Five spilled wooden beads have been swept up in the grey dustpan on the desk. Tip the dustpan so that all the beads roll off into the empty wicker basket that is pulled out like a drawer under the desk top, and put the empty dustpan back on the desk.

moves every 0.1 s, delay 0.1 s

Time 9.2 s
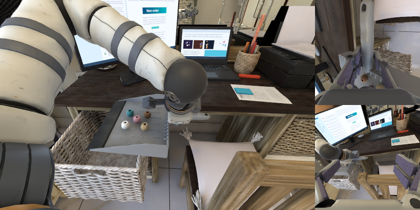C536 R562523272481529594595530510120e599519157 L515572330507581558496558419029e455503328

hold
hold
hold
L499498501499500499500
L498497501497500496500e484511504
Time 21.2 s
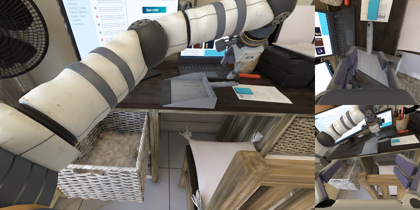C536 R561522271481529594595530510120e599519157 L567546370512578561501561421050e496516323

hold
hold
hold
hold
hold
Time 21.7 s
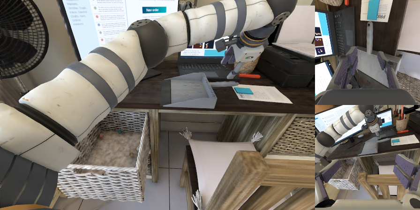C536 R561522271481529594595530510120e599519157 L567546370512578561501561421050e496516323

hold
hold
hold
hold
hold
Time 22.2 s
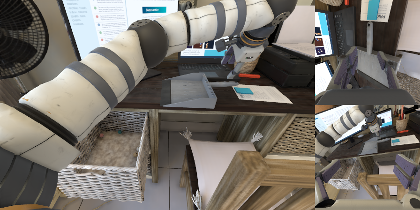C536 R561522271481529594595530510120e599519157 L567546370512578561501561421050e496516323

hold
hold
hold
hold
hold
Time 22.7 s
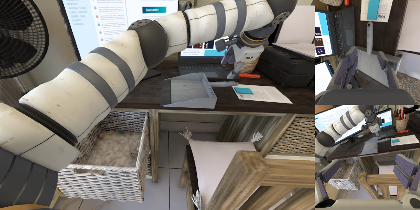C536 R561522271481529594595530510120e599519157 L567546370512578561501561421050e496516323

hold
hold
hold
hold
hold
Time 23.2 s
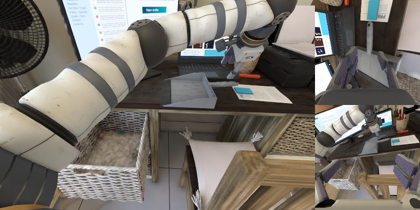C536 R561522271481529594595530510120e599519157 L567546370512578561501561421050e496516323

hold
hold
hold
hold
hold
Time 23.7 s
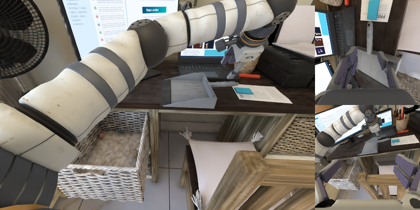C536 R561522271481529594595530510120e599519157 L567546370512578561501561421050e496516323

hold
hold
hold
hold
hold
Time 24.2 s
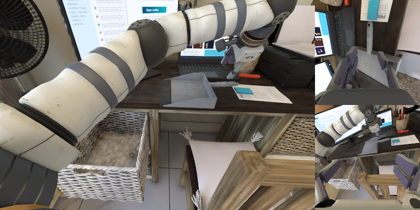C536 R561522271481529594595530510120e599519157 L567546370512578561501561421050e496516323

hold
hold
hold
hold
hold
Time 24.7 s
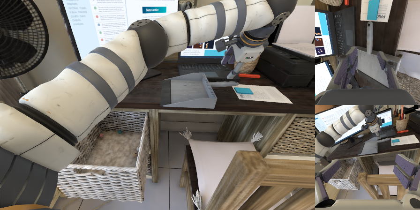C536 R561522271481529594595530510120e599519157 L567546370512578561501561421050e496516323

hold
hold
hold
hold
hold
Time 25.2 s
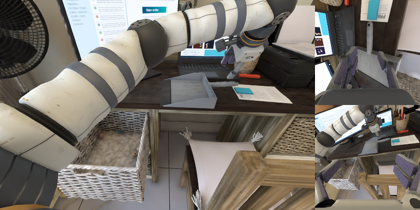C536 R561522271481529594595530510120e599519157 L567546370512578561501561421050e496516323

hold
hold
hold
hold
hold
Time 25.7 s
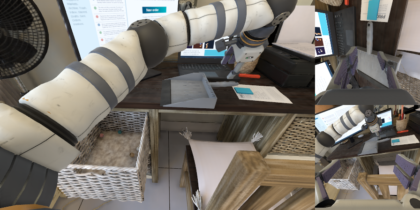C536 R561522271481529594595530510120e599519157 L567546370512578561501561421050e496516323

hold
hold
hold
hold
hold
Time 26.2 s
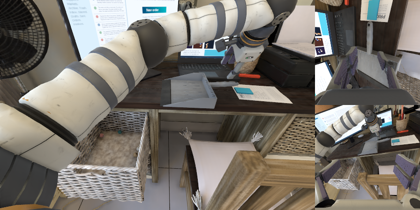C536 R561522271481529594595530510120e599519157 L567546370512578561501561421050e496516323

hold
hold
hold
hold
hold
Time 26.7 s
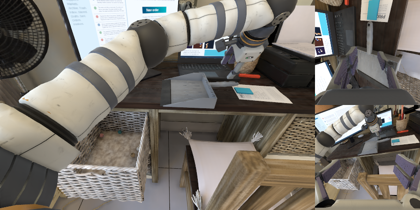C536 R561522271481529594595530510120e599519157 L567546370512578561501561421050e496516323

hold
hold
hold
hold
hold
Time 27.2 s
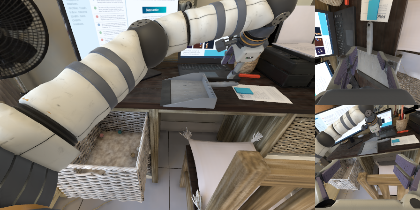C536 R561522271481529594595530510120e599519157 L567546370512578561501561421050e496516323

hold
hold
hold
hold
hold
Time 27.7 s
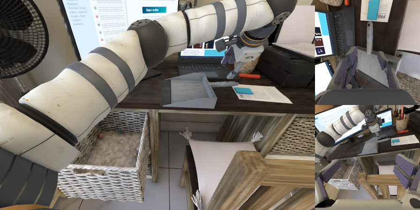C536 R561522271481529594595530510120e599519157 L567546370512578561501561421050e496516323

hold
hold
hold
hold
hold
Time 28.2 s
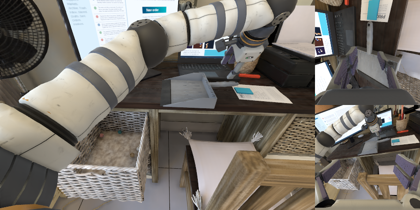C536 R561522271481529594595530510120e599519157 L567546370512578561501561421050e496516323

hold
hold
hold
hold
hold
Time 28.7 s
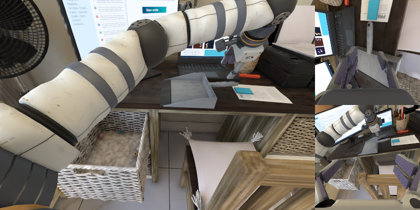C536 R561522271481529594595530510120e599519157 L567546370512578561501561421050e496516323

hold
hold
hold
hold
hold
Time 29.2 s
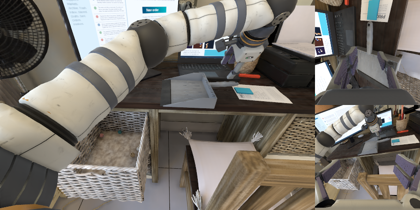C536 R561522271481529594595530510120e599519157 L567546370512578561501561421050e496516323

done
